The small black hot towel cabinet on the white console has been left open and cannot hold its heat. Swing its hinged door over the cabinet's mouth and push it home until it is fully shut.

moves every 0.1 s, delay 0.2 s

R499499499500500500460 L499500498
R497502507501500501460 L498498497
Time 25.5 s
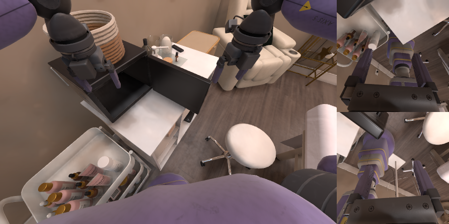C557 R545559318500600500598500519068e584520278 L456558307500600499598500519068e420521265

R493505520503501503460 L497497496
R488508532504501504460 L495496494
R484510540505501505460 L493495493
R481513543507501506466 L491494492
R479516543507501507500 L492494492
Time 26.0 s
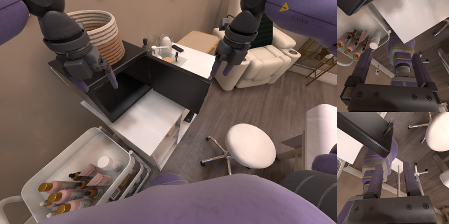C557 R541563332494600505598505518020e577521285 L454556305500600500598500519068e418521263

R480520536506502506500 L493494492
R482523528506502505500 L494495493
R485522518506501505500 L495496494
R489519508504500504500 L496496495
R494513502503500502500 L498497496
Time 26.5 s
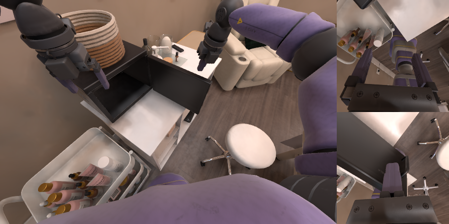C557 R531574350484598515598514516000e566527293 L450554302500600500598500519068e416520260

hold
hold
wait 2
L500500498
R500499497 L500500497
hold
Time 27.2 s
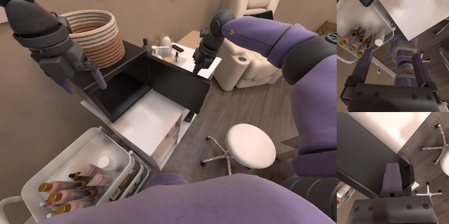C557 R529578351482597517597515517000e565529293 L449553301500600499598500519068e415520259

R500498497
hold
hold
R493500489500500503500
R486501479500499506500
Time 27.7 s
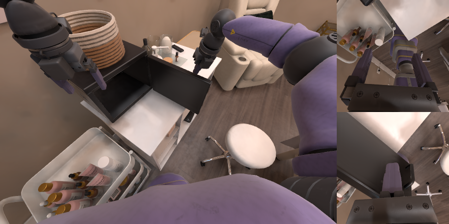C557 R529578351482597517597515517000e566529293 L449553301500600499598500519068e415520259

R481500472500497508500e512499494
R477499467499497510500
R471499463499497511500
R465500462500497512500
R460499465500496513500
